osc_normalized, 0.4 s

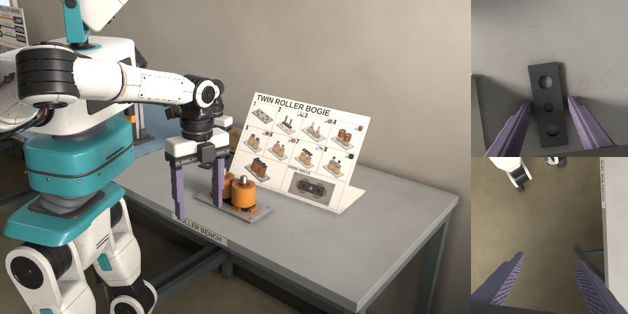R 421 -128 1003, 0 0 -100, 61 79 0, 83. L 206 527 815, 0 -1 -100, -97 26 0, 61. Base. Camera 779 -967 1519, -29 87 -40, 95 32 1

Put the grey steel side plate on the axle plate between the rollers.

[0.000, 0.000, 0.000, 0.000, 0.000, 0.000, -0.30, -0.001, 0.002, -0.010, 0.004, -0.008, -0.001, 0.88, 0.000, 0.000, 0.000]
